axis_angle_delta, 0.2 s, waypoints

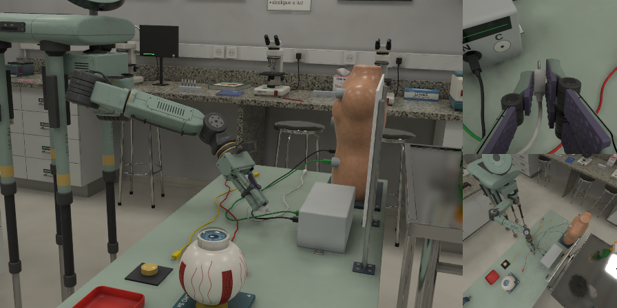R 839 -303 854, 68 -35 -65, -43 -90 4, 12. Base. Camera 1152 -1490 1294, -31 92 -25, 95 32 3

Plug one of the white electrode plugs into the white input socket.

position: 1.1 0.7 -1.1; rotation: 0.10 -0.06 0.99 10.1; gripper: 0.0
base: 0.0 0.0 0.0
